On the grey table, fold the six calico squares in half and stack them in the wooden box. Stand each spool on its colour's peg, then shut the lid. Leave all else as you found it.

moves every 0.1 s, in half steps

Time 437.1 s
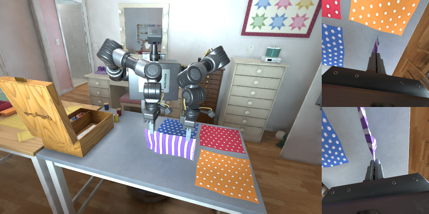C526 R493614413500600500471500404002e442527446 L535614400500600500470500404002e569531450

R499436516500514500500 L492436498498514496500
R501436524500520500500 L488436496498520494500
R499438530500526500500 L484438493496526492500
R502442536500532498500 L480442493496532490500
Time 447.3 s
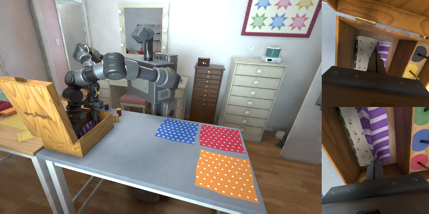C526 R402633469499600497403500526002e375539521 L390633427496598483404500527002e449540432

R525522492 L526522493
R526522493 L526524493
R525524492 L525522492
R526524493 L525524492
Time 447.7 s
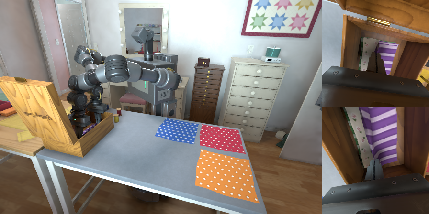C526 R407638468499600497403500526002e377542518 L395638426496598483404500527002e452542427

R526524493 L526524493
R524522494 L526524493
R521520494 L522518495
R515514497 L514514496
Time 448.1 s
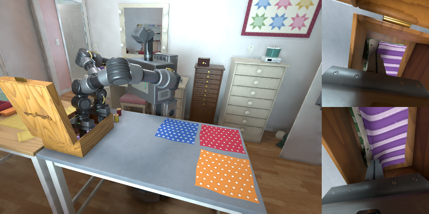C526 R411642467499600497403500526002e380545514 L400642425496598483404500527002e455544423

R508508499 L507508498
R503502500
hold
hold
R500500500500500500513 L502500501500500500513
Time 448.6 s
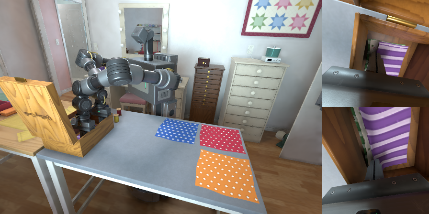C526 R412643466499600497403500526002e381546514 L400643424496598483404500527002e456545423

hold
hold
hold
L500498500
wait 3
R500496500 L500498500
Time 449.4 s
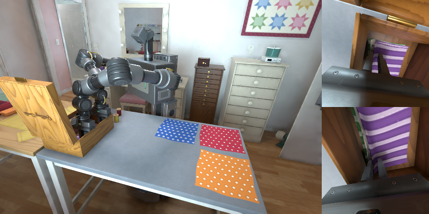C526 R412643466499600497403500526015e381546514 L401643425496598483404500527015e456545423

R500486500 L500488500
R500472500 L500472500
R502454501 L500452500
R500440503 L499438502
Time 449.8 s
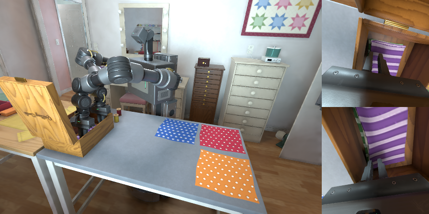C526 R412638466499600497403500526015e381543515 L400638424496598483404500527015e457542423

R499432502e504450517 L499432502
R497432500e506450518 L499432502
R497432500e507452519 L499432502500498500500
R496432502e506454521 L496434502
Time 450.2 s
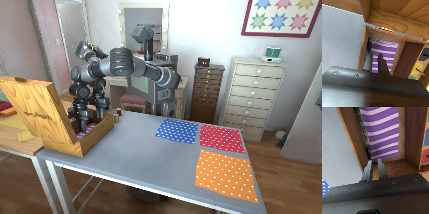C526 R411624467499600497403500526015e382533518 L400624425496598483403500526015e459533425

R491434505e504456524 L489434504
R481438507e497458529 L480436509
R471442513 L470440514500500500500
R466446516 L465446517
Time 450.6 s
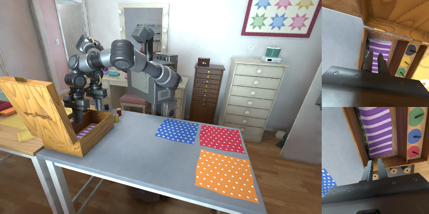C526 R408612468499600497403500526015e381525524 L397611426495598483403500526015e459526430

R467458514 L468458513
R475470511 L475470511
R486484507500502500500 L488486505
R496494502
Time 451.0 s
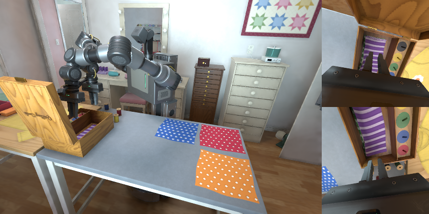C526 R403605470499600496404500527015e379521528 L392605429496598483403500526015e455524436

R500500500500500500500
L500500500
R500500500
R505500504500498500530 L507498504500498500530
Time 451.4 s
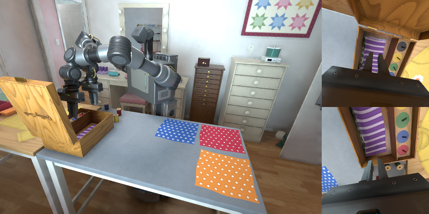C526 R403605470499600496404500526015e379521528 L392605428495598483403500526015e455524436

R514500514500494500500 L524498509503494500500
R526500525500486500500 L547498518506488499500e532480480
R540498533503480500500 L568500528507482498500e548470477
R548498540503476500500 L581500534507478498500e554472470
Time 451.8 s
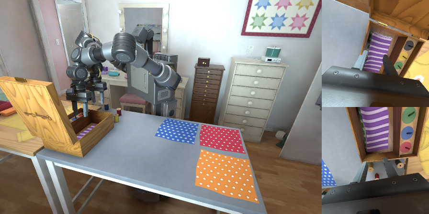C526 R409605475499600497401500516045e379520530 L402605433498599486401500517045e461520432

R548500543503476500500 L583498535508476499500e555484462
R546500541501476498500 L583498535508476499500e556492458
R546500538501476498500 L581500537510476498500e556496461
R546500538503476500500 L583500538510476498500e555498462
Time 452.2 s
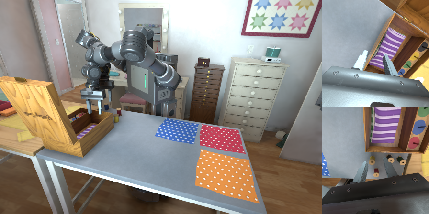C526 R418605483500600498400500500045e379518531 L418605440499600491400499500045e472518425

R546500538503476500500 L584500539511476499500e555498465
R547500537503478500500 L583500538510476501500
R546500536503478500500 L580500538510476501500
R540500531503480500500e515488497 L570500535508480499500
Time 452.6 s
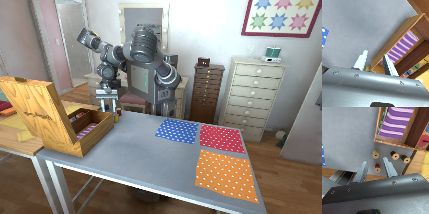C526 R427605491500600500401500484045e382516530 L434605447499600497401499484045e483518418

R532500524501484498500 L557500529506484499500
R520500517500490500500 L536500519504490498500
R508500509 L516500508
L503500503503498500500
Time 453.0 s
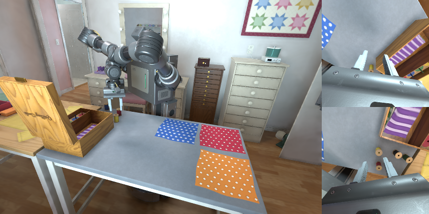C526 R431605494500600500402500478045e384515530 L440605451500600500402500478045e488518416

hold
L500500500500500500500
hold
B500500505
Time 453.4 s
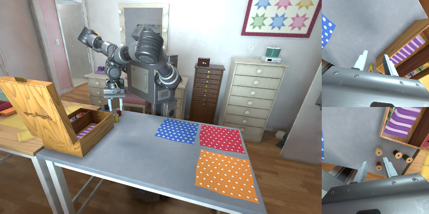C526 R431605494500600500402500478045e384515530 L440605451500600500403500478045e489518415

B499500513
B497500523
R504500498 B497500532
R504498498500498500500 B496500541
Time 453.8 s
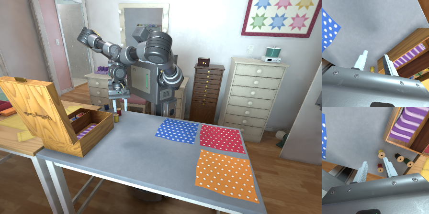C526 R436605490500600500405500470045e386515524 L449605448500600500405500470045e498518416

L503500500 B495500548
R500500500 B494500556
B494500563
R503500500 B494500568
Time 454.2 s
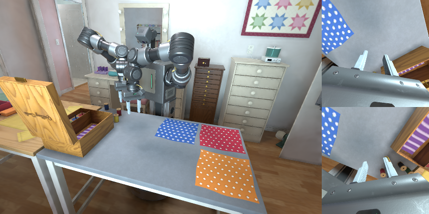C526 R449605483500600500412500453045e393515509 L470605444500600500411500454045e522518421

L503500500 B493499573
B492499576
B492499579
L501498502 B492499579
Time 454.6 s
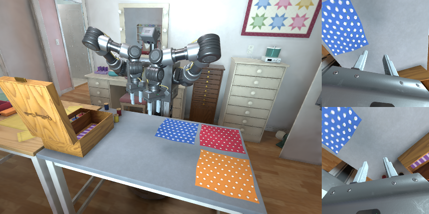C526 R468605478500600500425500434045e407515490 L498605445500600500425500434045e553518434

B492499581
B492499580
B493499577
B493499574
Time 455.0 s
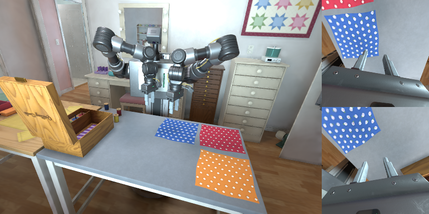C526 R489605477500600500443500418045e427515474 L525605452500600500443500418045e581518456

B493499571
B493499565
B494500560
B495500553
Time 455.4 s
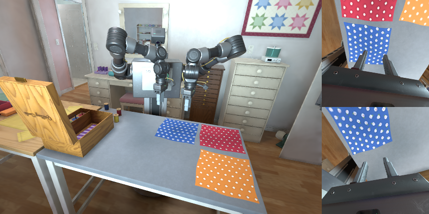C526 R505605480500600500460500408045e445515465 L545605463500600500460500409045e601518478

R498500500 B496500546
B496500537
L496500500 B497500528
B498500519
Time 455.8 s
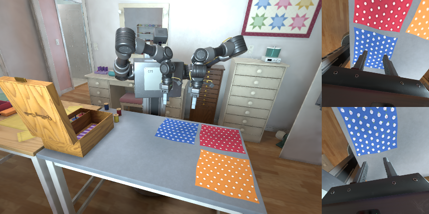C526 R513605484500600500470500405045e457515462 L555605470500600500469500405045e609518493

B499500510
R496500497 L498500498
hold
R498500500
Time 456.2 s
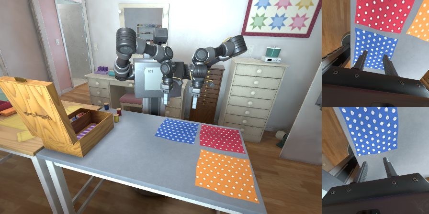C526 R513605483500600500471500404045e458515461 L555605471500600500470500404045e610518495

hold
hold
hold
hold
R498518500 L498518498
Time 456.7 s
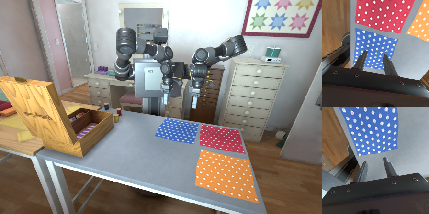C526 R513605484500600500471500404045e458515461 L555605471500600500470500405045e610518495

R498538498500502500500 L498538498
R498562498 L499562496500502500500
R501578496500502500500 L499578494
R500588498500502500500 L497590493500502500500
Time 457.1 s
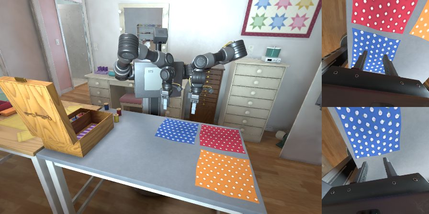C526 R513616483500600500470500405045e462523457 L555616470500600500469500405045e610525489

R498590498 L497590493e491560460
R498590498500502500500 L498590498e490560464
R498590500 L498588498e494564466
R500590500 L500590500e493568468
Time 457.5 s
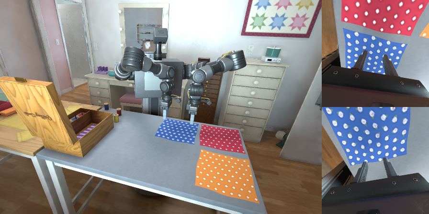C526 R513634483500600500469500405045e468537452 L555634469500600500469500405045e608538481

R500586500 L500586500
R500572500e522554492 L500572500
R500552500 L500554500
R500528500 L500528502
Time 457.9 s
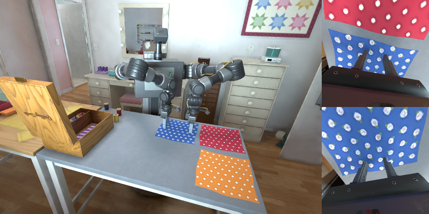C526 R513649483500600500469500405045e472548450 L555649469500600500469500405045e607550476

L500510502
hold
hold
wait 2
R500502502 L500502502
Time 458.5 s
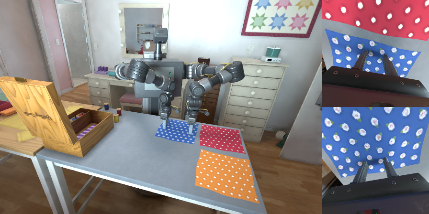C526 R513650483500600500469500405045e472549450 L555650469500600500469500405045e607551476

R500504502 L500504502
R500506500 L500506500
R500506500 L500504500
R500506500 L500506500
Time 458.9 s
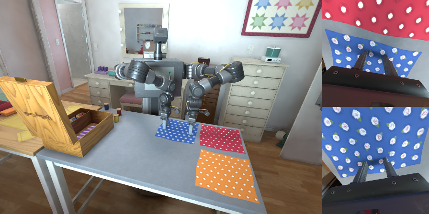C526 R513651483500600500469500405045e472550450 L555651469500600500469500405045e607551476

hold
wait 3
R500504500500500500493 L500504500500500500493
hold
L500504498500500500493
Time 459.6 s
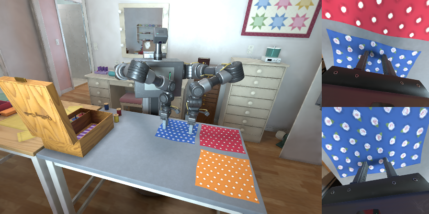C526 R513651483500600500469500405040e473550450 L555651469500600500469500405039e607551476

R498504500500500500493 L500504498500500500493
L500506498500500500493
R498506498500500500493 L500506500500500500493
L500504500500500500493
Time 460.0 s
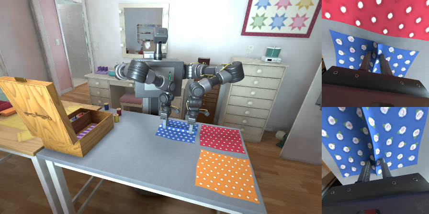C526 R513651483500600500469500405027e472550450 L555651469500600500469500405026e607551476

R500504498500500500493 L500504500500500500493
L500504498500500500493
R500506500500500500493 L500506498500500500493
L500506498500500500493
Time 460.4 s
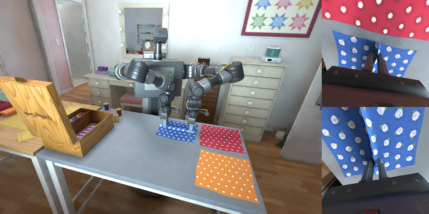C526 R513651483500600500469500405014e472550450 L555651469500600500469500405013e607551476

R500504500500500500494
L500504498500500500497
R498506498500500500497
L502504500500500500497
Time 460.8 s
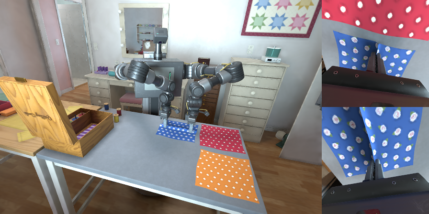C526 R513651483500600500468500405002e472550450 L555651469500600500469500405003e607552476

R500504498500500500497 L502506500
hold
hold
R500506498
L502504500
hold
L502506500
R498504498
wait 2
R500506500
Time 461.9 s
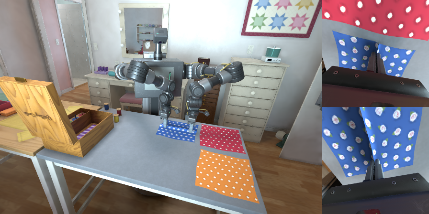C526 R513651483501600500468500405002e472550450 L555651469500600500469500405002e607552476

hold
L502504500
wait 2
R500492498 L502492500
R500478498 L500478500
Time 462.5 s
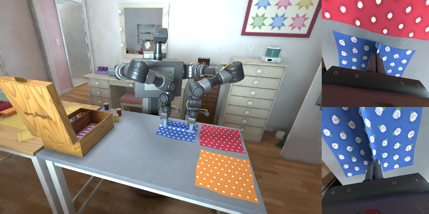C526 R513651483500600500468500405002e472550450 L555651469500600500469500405002e607551476

R500456500 L500456500500502500500
R500442502 L498442502
R500434502 L498434502
R500436500 L500434502
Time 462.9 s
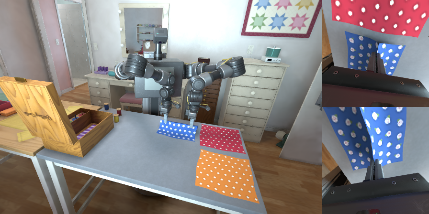C526 R513640483501600500469500405002e470541451 L555640469500600500468500405002e608543479

R500436498 L500436500
R500436500 L500436500
R500434502e479446517 L500436500502500500500e500448524
R500434500e479446519 L500436500
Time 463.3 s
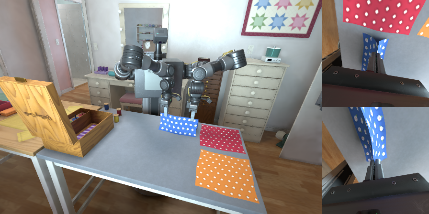C526 R513627483500600500468500405002e466531454 L555627469500600500468500405002e609534484

R500436500e479450519 L500434500
R500438500502502500500e479456519 L500436498
R503438494502504500500 L500438490500504498500
R504440489500506500500 L499442482500506498500
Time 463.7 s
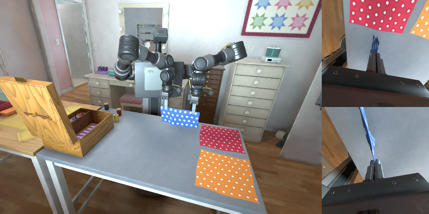C526 R513615482500600500467500406002e461522458 L555615468500600500467500406002e609524489

R505446481500508500500 L499446467499508496500
R507452473500510500500 L501452460499510496500e473458514
R509458469500512500500 L502458452497514495500e463452514
R510462467498514500500 L503460448497514495500e462460510
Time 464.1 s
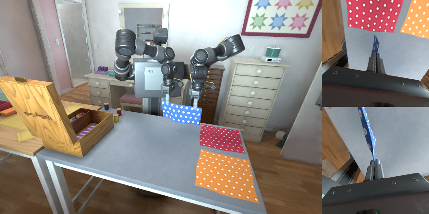C526 R515604478500600500461501408002e457516460 L555604461503600500460501408002e604516492

R510464465498516498500 L501464445497514493500
R512468464498516498500 L502468443497516493500
R513470462500516498500 L502470440495516493500
R513472460500516500500 L500472439495516495500
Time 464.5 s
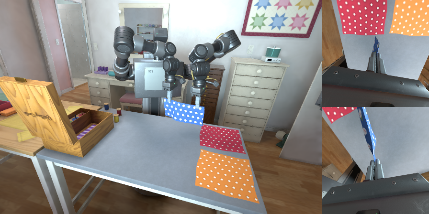C526 R517598471502600500451501413002e456513462 L555598450507600497451501413002e596512491

R513474460498516500500 L500474439495516495500
R515476460498516500500 L500476439495516495500
R515478460498518498500 L500478439495518493500
R515480458498518498500 L499482437495518493500
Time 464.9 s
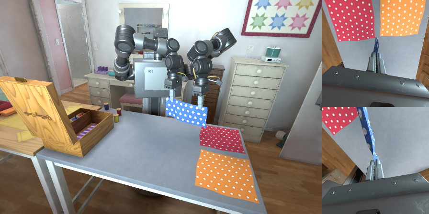C526 R520593462502600499442501419002e457512463 L556593437509599494441500419002e588511489

R514484456498518500500 L499484435495518493500
R515486458498516500500e518494511 L499486437495516495500e451498488
R514490466498514500500e514492513 L501490449495514495500
R511494473498512500500e510492512 L500492462494512497500
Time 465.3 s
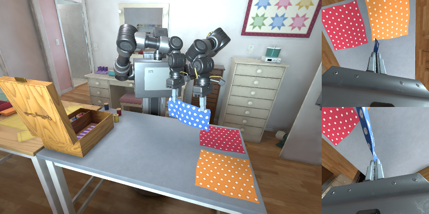C526 R523590454502600498433500426002e460511465 L555590425512599490433501426002e579510486

R506498487e507496507 L499496480
hold
hold
hold
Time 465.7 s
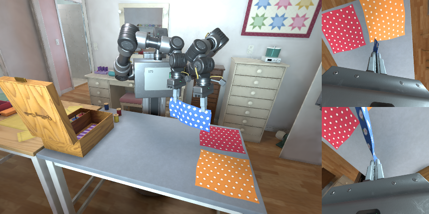C526 R524590452502600498431500428002e461511466 L555589422513598488430500428002e577511485

hold
hold
B500500499
B501500493
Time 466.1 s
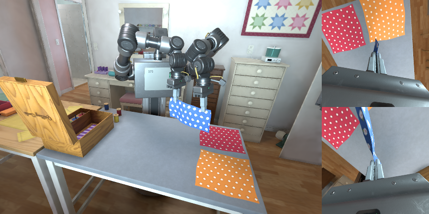C526 R524589452502600498431500428002e461511466 L555589422513598488430500428002e577511485

B502500484
B502500475
R494500497 L494500497 B503500466
L494500499 B504500458
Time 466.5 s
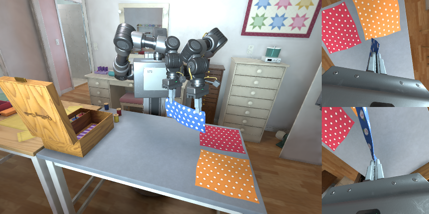C526 R516589450502600497426500433002e454511467 L545589417511598487426500433002e571511479

B505500450
B505500443
B506500437
B506500431
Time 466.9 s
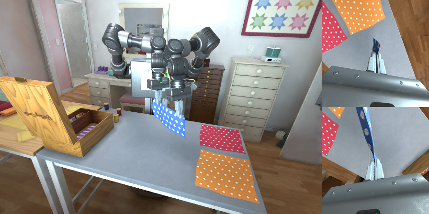C526 R496590445502600497415500447002e438511474 L520590409509598485415500447002e556511464

L496498500 B507499427
R498498502 B507499423
B508499421
B508499419
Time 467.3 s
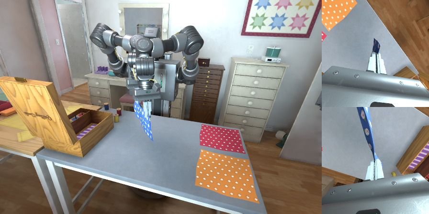C526 R469589445501600497405500468002e419511486 L483589404506598484405500468002e531511450

B508499419
R498500501 B507499422
B507499423
B507499424
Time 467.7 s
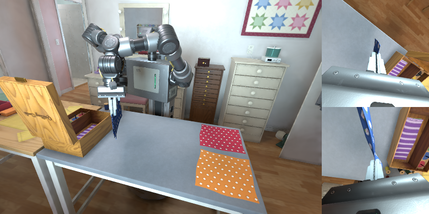C526 R441589451500600497400500492002e403511503 L445589408502598483400500492002e503511441

R501500502 B507499428
L500500500 B506499434
B506499441
B505499447
